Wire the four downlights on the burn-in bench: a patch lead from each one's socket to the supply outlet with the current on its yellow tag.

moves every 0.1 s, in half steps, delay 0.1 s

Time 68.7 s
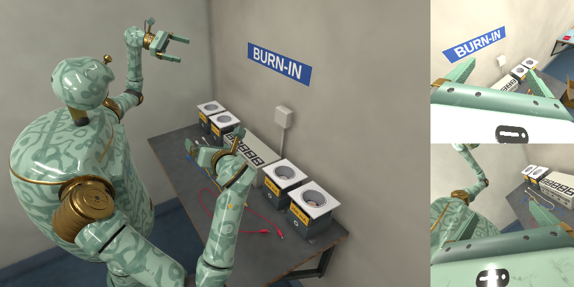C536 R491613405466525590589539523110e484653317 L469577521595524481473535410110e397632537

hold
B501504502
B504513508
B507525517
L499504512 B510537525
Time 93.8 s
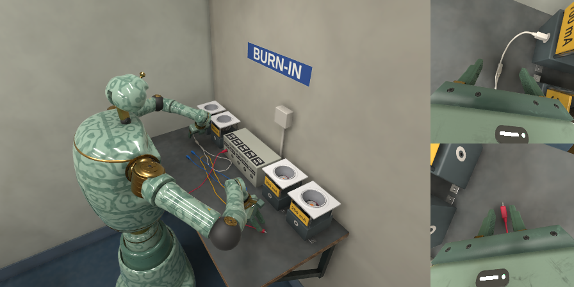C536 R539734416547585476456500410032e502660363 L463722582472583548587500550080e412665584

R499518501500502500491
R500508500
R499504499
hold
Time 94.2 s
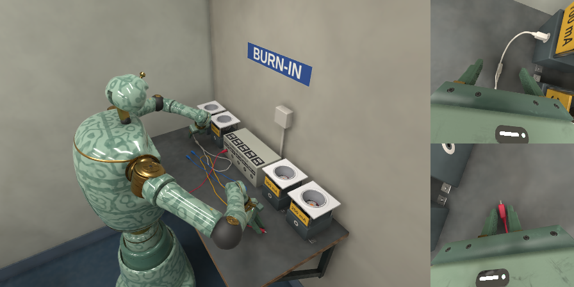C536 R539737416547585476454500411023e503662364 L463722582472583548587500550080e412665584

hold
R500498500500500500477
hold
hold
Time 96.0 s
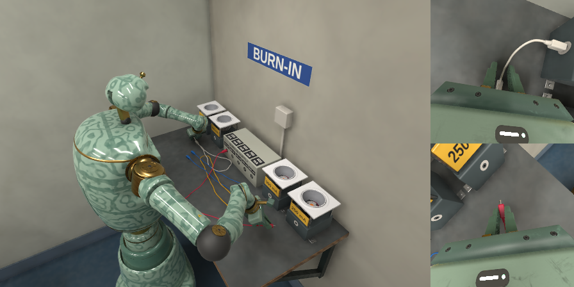C536 R547725412553585497494500400012e494654352 L456736590472583548587500550024e404673585

R526488487500468497500 L463502475
R529494487500468500500 L466500466
R530500485500470500500 L473500459499500501503
R531502490500470497500 L484490460
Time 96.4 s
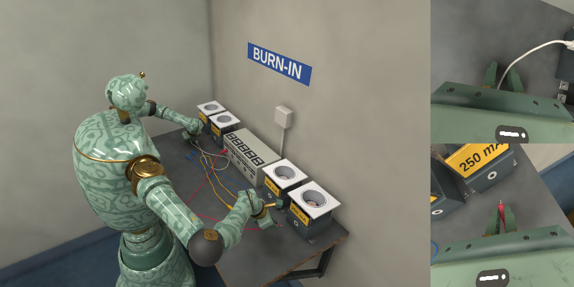C536 R553724410553584510518500402012e489652347 L449737584473583549587499550025e399673586

R534506496500470497500 L496478466500500500505
R534506501500472497500 L508460482
R532506505499476499500 L519452496
R528506507499482499500 L537464507
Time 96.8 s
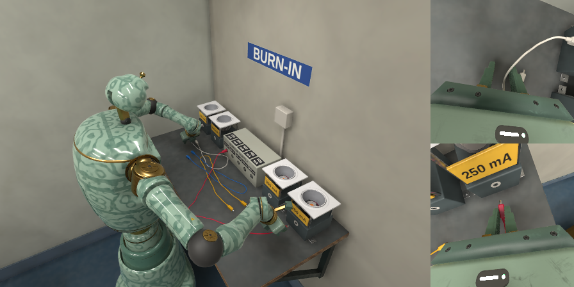C536 R560725409551584521538500407012e488652347 L449731579473583549587499550032e401670586

R522506509501486499500 L549482514
R514504506500490500500 L549492514
R507502504 L541496511
R503500503 L527496508500500500500
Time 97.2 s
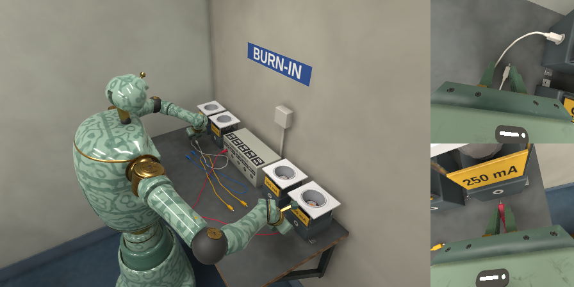C536 R564727411548584525546500411012e491653349 L459727582472583548587500550032e409668585

R501500501 L515498505
hold
hold
hold
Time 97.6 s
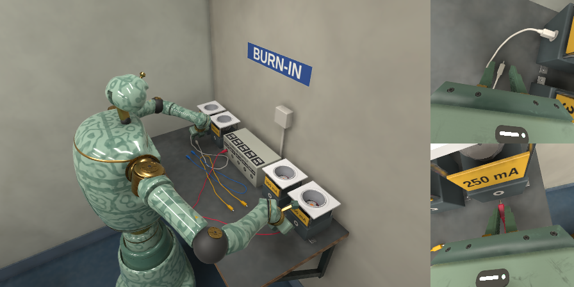C536 R565727411548584525546500411012e491653350 L462727582472583548587500550032e411668584

R504500504
R510502507499500501500 L500500500500502500500
R512504508 L501502501500506500500
R512502508499500501500 L501502501500508500500
R511500506 L501504501500510500500
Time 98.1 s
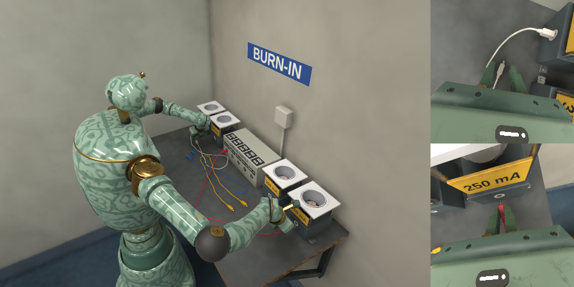C536 R567728412548584525546500411012e494654352 L462728582473583549588500547032e410669584

R511498506 L504506502500512500500
R512498508 L504510502500514500500
R515498508 L504510502500516500500
R519498509 L501514501500512500500
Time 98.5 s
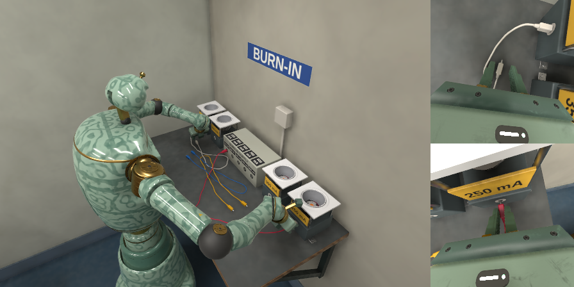C536 R569728413547585524546500411012e495654354 L463729583478583551592500539032e409672584

R522500512 L503518503500508500500
R525500512 L503522503500506500500
R524500511 L504520502
R524500511 L503516500
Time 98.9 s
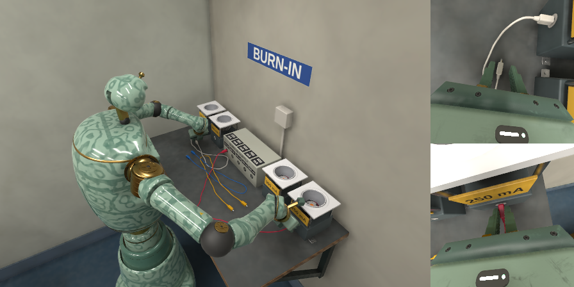C536 R570728414546586523546500411012e497655355 L463733583481583553594500533032e408674583

R525500512 L504514502
R526500514 L504512502
L506510500
R515500508
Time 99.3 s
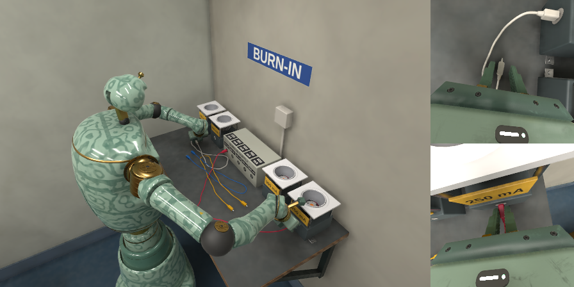C536 R570728414545586523546500411012e497655356 L462735583482583553594500533032e408676582

R506500503 L504506502500500500491
R500500500
R497500500 L500504500
L500502500
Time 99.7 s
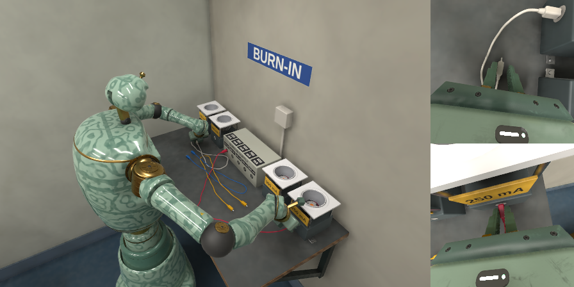C536 R570728414547585524546499411012e496655354 L463736583482583553594500534023e407676582

hold
hold
L499498501500500500477
R497498500
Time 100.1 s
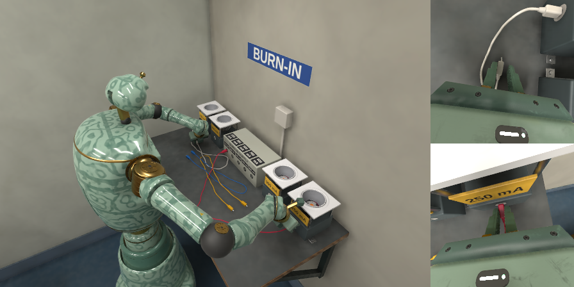C536 R570728414547585524546499411012e496655354 L463737583482583552594500534023e407676582

L500500500
hold
hold
hold
R497498500501500501520 L502492493500502500500
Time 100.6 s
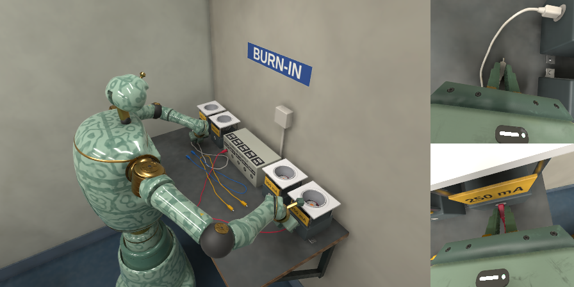C536 R570728414548585524546500411012e496655354 L463737583481583553594500534012e407676582

L506482486500506500500
R494492500500502500500 L517466471500514500500
R489486500500506500500 L527456453500522500500
R476478501500516500500 L538458435500530500500
